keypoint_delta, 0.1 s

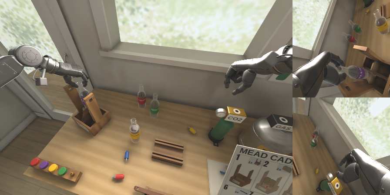R 304 295 329, 0 100 0, -26 0 97, 11, tips 15 29 124, 15 65 126, 6 44 74, -10 40 66, -22 39 60. L -326 393 466, -13 97 23, -88 0 -48, 16, tips 15 -32 124, 24 -64 125, 6 -61 124, -10 -43 56, -22 -42 51. Base. Head -5 46. Camera 656, 0 72 69, 100 0 0

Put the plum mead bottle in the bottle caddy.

R500500499499500506502500497t500501500i500500500m500500500r500500500l500500500 L501525499513500507487500493t501482494i498512496m500507497r500500500l500500500 B500500500
